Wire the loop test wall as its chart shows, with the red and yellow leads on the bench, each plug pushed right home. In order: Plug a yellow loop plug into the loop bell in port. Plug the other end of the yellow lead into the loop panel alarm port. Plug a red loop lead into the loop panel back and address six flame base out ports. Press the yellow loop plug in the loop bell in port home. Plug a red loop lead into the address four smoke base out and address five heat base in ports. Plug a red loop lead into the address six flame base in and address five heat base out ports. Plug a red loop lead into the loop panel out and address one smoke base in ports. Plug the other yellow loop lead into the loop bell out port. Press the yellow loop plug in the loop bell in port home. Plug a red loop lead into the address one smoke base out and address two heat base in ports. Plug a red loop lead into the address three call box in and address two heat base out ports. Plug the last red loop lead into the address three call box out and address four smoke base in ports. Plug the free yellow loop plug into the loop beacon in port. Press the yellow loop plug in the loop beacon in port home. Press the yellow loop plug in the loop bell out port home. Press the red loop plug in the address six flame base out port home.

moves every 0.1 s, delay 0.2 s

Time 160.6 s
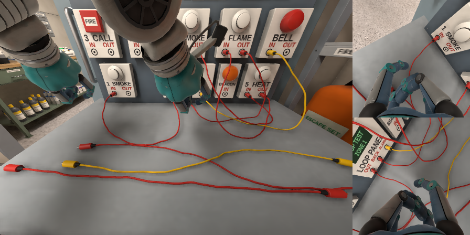C532 R513529314538575554475565428000t500524579i516500623m500495596r484500623e554452295 L435529322470578555485439578000t500476579i516500623m500506596r483500623e397439283 E500532

R540505492503527501500 L510505484503478499500
R540505492503527501500e521504503 L509505484503478499500
R540505492503527501500t500499504e519496501 L509506484502477498500t500500505
R540505492502528502500e521495500 L509506484502477498500t500501504
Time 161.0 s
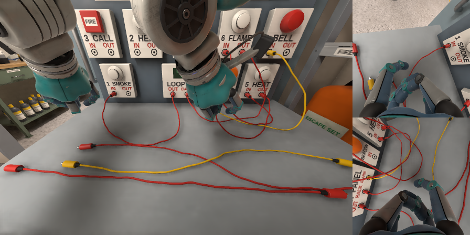C532 R531532310555574538448566446000t500524580i516500623m500495597r484500623e563455296 L439532315455577546459437566000t500476580i516500623m500505597r483500623e407444289 E500532

R540504492502528502500 L509506484502477498500
R540505492502527502500t500500505 L509505484503478498500
R541505492503527501500 L509505484503478498500t500500505
R541505491503527501500t500500506 L508506484502477499500
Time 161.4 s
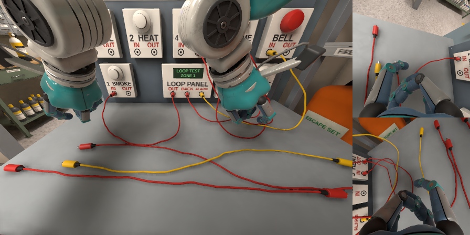C532 R548535306564575516429566474000t500523579i516500623m500495597r484500623e574454296 L442535308444577531438436546000t500477579i516500623m500506596r483500623e414450293 E500532

R540505491502527502500 L509506485502478498500t500500506
R541506492502526502500 L509507484502479498500e512511504
R541507493502525501500 L509509484502481499500
R540510492502520501500t500499504 L509513483502485499500
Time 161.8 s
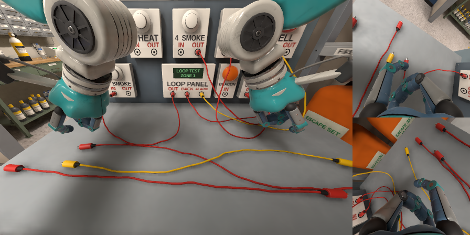C532 R566538303564577492424564506000t500524580i516500623m500495597r484500623e591457294 L446538301438577515426437521000t500476580i516500623m500506596r483500623e419455295 E500532

R537515493502515501500 L509516482501489499500t500500505
R533518494501509501500 L508517484500493499500t500501504
R528518495500504500500e516507493 L507516486
R520514496t500500505 L504512489500499500500
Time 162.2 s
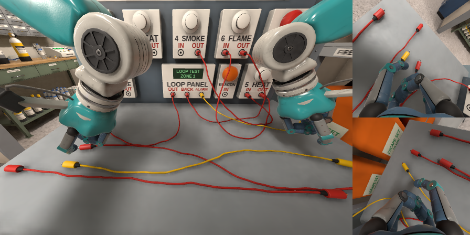C532 R582545300559578479427563526000t500523579i516500623m500495597r484500623e604460289 L450545294437578505423437507000t500476580i516500623m500505597r483500623e424462297 E500532

R512509498 L503508493t500500505
R506504498 L501504496
Lt500500506
hold
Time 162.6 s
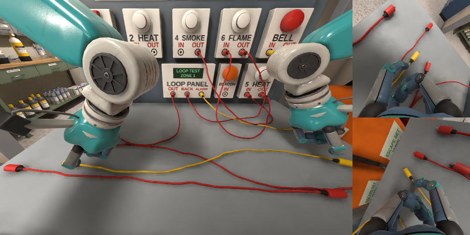C532 R588549299559577478427563526000t500524579i516500623m500495596r484500623e607461288 L451549291437578504423437506000t500476579i516500623m500506596r483500623e426466297 E500532

hold
hold
R505505498500501500500t500499504 L495504501501501500500t500500505
R510511496500502500500 L489510502t500501504
R513515495 L486514501500501500500
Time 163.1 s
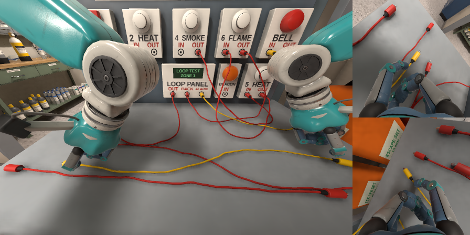C532 R589550299559578478427563526000t500524580i516500623m500495597r484500623e608462288 L451550291437578505423437506000t500476580i516500623m500505597r483500623e426466297 E500532

R513515495501501500500t500500505 L486515501500502500500
R511512495 L488512501t500500505
R507507497t500500506 L492508500
R503503498 Lt500500506
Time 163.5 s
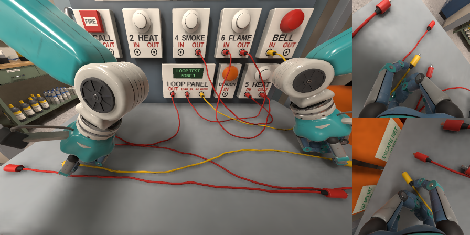C532 R594556297559578477428563528000t500524580i516500623m500495597r484500623e610466286 L445556292437578506423437508000t500477579i516500623m500506596r483500623e422469297 E500532

R501500499 L499500499
hold
Rt500499504
Ri501500500 Lt500501505
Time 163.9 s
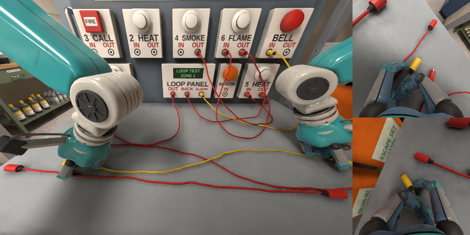C532 R595558297559578477428563528000t500524580i516500623m500495597r484500623e611466286 L444558292437578506423437508000t500476580i516500623m500505596r483500623e421470297 E500532

Lt500501504
hold
Rt500500505
Lt500500505i494500500r506500500
hold
Lt500500506i494500500r506500500
Li494500500r506500500
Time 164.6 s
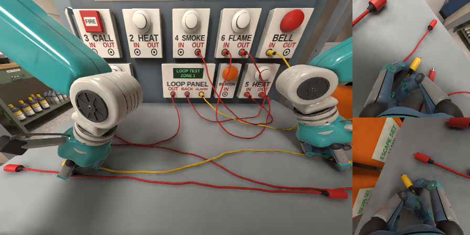C532 R595558297559578477428563528000t500524579i517500623m500495596r484500623e611466286 L444558292437578506423437508000t500476579i513500624m500506596r487500623e421470297 E500532

Li494500500r505500500
Li494500499
Rt500499504 Lt500500504i493500498r505500499
Lt500501504i491500497r507500498
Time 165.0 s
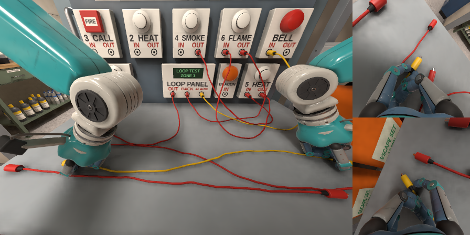C532 R595558297559578477428563528000t500524580i517500623m500495597r484500623e611466286 L444558292437578506423437508000t500476580i509500624m500505597r490500624e421470297 E500532

Li490500496r509500498
Rt500500505 Li490500494r510500496
Lt500500505i493500496r512500494
Rt500500506 Li496500497r511500494
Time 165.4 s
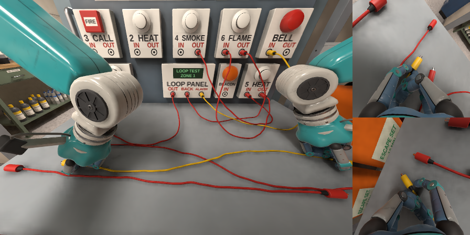C532 R595558297559578477428563528000t500523579i517500623m500495597r484500623e611466286 L444557292437578506423437508000t500477579i507500625m500506596r491500625e421470297 E500532

Ri499500500 Lt500500506i497500498r509500495
Ri494500500r506500500 Li497500497r508500495
hold
Rt500499504i494500500r506500500
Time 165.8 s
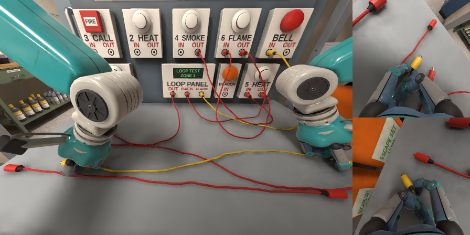C532 R595558297559578477428563528000t500524580i516500623m500495597r484500624e611466286 L444558292437578506423437508000t500476580i509500624m500506596r493500624e421470297 E500532

Ri494500500r506500500
Ri494500500r507500500
Ri494500499r506500499
Rt500500505i494500500r507500499
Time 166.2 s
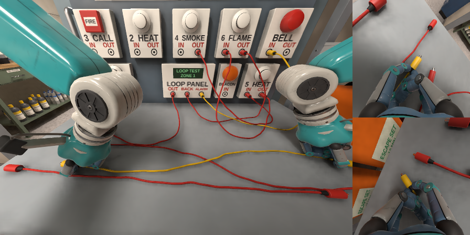C532 R595558297559578477428563528000t500523579i510500624m500495597r491500624e611466286 L444558292437578506423437508000t500476580i510500624m500505597r493500623e421470297 E500532

Ri492500498r509500496
Ri490500497r510500495
Ri490500494r508500495
Ri493500496r506500497
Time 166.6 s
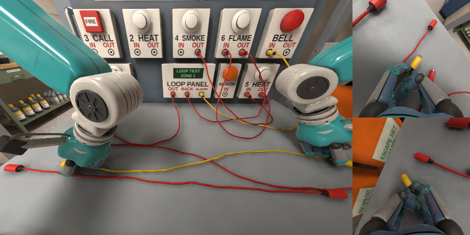C532 R595557297559578477428563528000t500524579i508500625m500495596r492500625e611466286 L444558292437578506423437508000t500476580i510500624m500505596r493500623e422470297 E500532

Ri496500497r504500497
Ri497500497r504500497
R500499499t500499504i498500498r503500497
R500495498 L500495499
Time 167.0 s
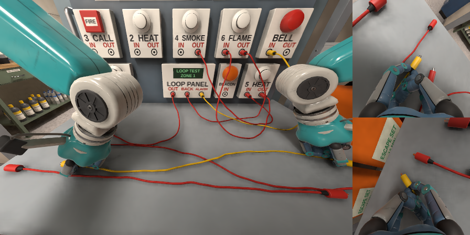C532 R595558297559578477428563528000t500524580i508500624m500495597r491500624e611466286 L444558292437578506423437508000t500476580i510500624m500505597r493500623e421470297 E500532

R499490497r503500499 L501489499
R498482495500497500500t500500505i495500498r505500499 L502482499501502499500t500501504i495500499r500500499
R497477492498492499500i493500497r507500498 L503477498501505499500i492500498
R496473488497486498500i491500496r509500496 L502473497502510498500t500500505e499476498
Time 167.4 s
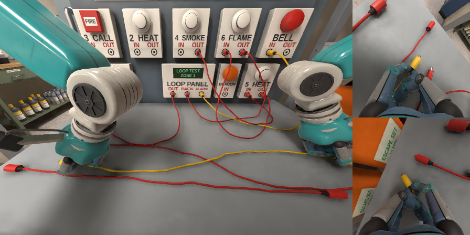C532 R594554296559578478427563527000t500523579i509500624m500495597r491500624e612463285 L444554292438578507422437508000t500476580i510500624m500505597r493500623e421467296 E500532

R495473485497481498500i490500495r510500495 L502473496503515497500i490500496r502500499
R493476487496477497500i489500494 L503475498503517497500i490500495r505500498
R489479492495475496500e486484506 L504479501503517497500i490500494r509500497
R482484500495473496500e480489510 L505484506504515497500
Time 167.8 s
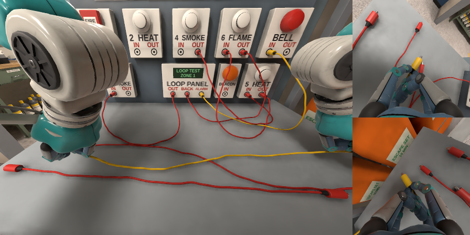C532 R592543291566575492425566504000t500524580i508500624m500495597r492500624e612456285 L446543292444580522423440521000t500476579i506500624m500506596r489500624e419457295 E500532

R477488506496473496500e477494512 L505488510504514497500
R474491510496473496500e473495513 L506490512504513497500
R473491513497472496500 L507491512503512498500
R472492513497472497500 L507492513503511498500
